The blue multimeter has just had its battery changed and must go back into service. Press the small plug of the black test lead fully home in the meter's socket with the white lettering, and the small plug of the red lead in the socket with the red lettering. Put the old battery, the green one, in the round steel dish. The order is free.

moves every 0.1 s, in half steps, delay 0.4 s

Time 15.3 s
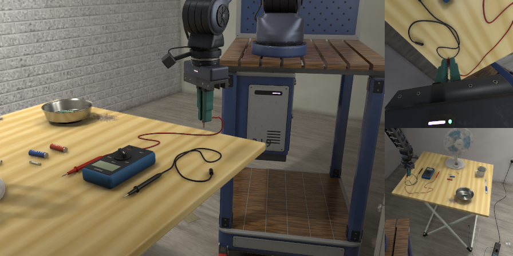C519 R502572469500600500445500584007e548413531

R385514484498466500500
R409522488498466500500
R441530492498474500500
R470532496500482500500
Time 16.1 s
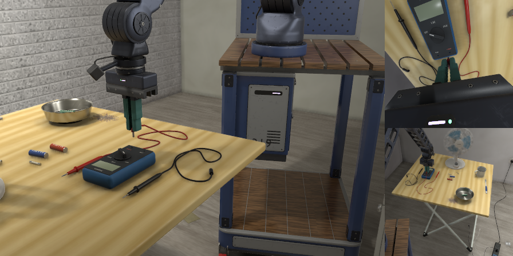C519 R464576463500600500418501557007e519427532

hold
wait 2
R500504500
R500510502
R500518502
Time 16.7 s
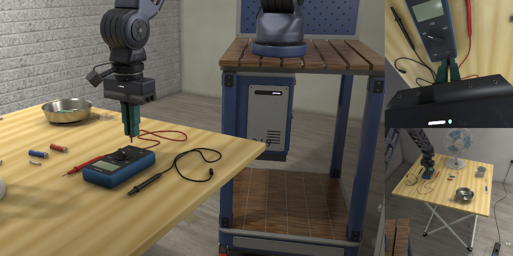C519 R463579463500600500416500554007e517430531

R500524502
R500526500
R500526500
R500524500
R500522500
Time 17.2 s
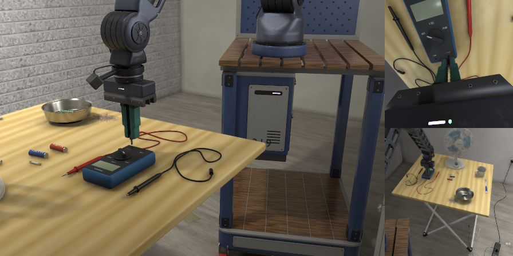C519 R463581463500600500416500554007e517430531

R500520500
R500520500
R500526500
R500532500
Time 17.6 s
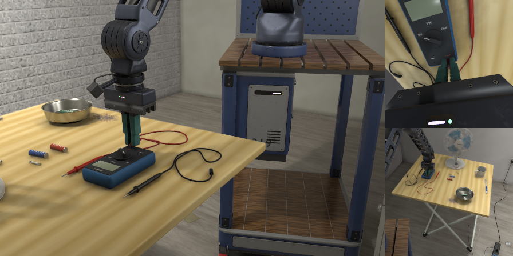C519 R463585463500600500416500554007e516433529

hold
hold
hold
hold
hold
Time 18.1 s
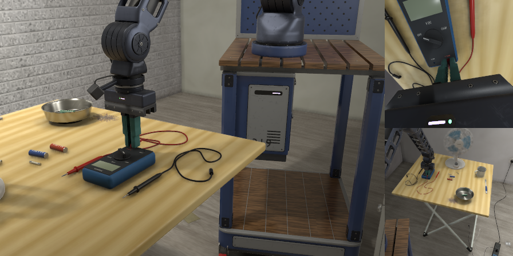C519 R463586463500600500416500554007e515434529

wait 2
R502514502
R502502502
R502498502
R502496500
R500496500
hold
